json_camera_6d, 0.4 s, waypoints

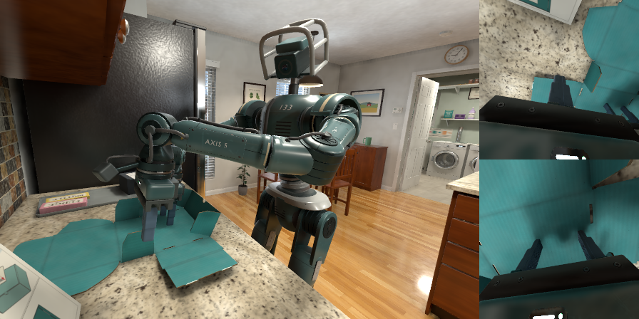R -245 192 726, -15 98 11, -56 -18 81, 70. L -182 148 430, -17 97 16, -56 -23 80, 0. Base. Camera 1266, 3 -98 -19
{"right": {"position": [-0.245, 0.192, 0.726], "rotation": [-0.816, -0.061, -0.575, -0.558, -0.178, 0.811], "gripper": 0.070}, "left": {"position": [-0.182, 0.148, 0.430], "rotation": [-0.811, -0.045, -0.584, -0.561, -0.229, 0.796], "gripper": 0.000}, "base": [0.000, 0.000, 0.000]}

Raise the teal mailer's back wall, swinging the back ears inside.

{"right": {"position": [-0.246, 0.203, 0.729], "rotation": [-0.817, -0.057, -0.574, -0.558, -0.174, 0.812], "gripper": 0.070}, "left": {"position": [-0.273, 0.178, 0.463], "rotation": [-0.766, -0.178, -0.618, -0.551, -0.313, 0.773], "gripper": 0.001}, "base": [0.000, 0.000, 0.000]}
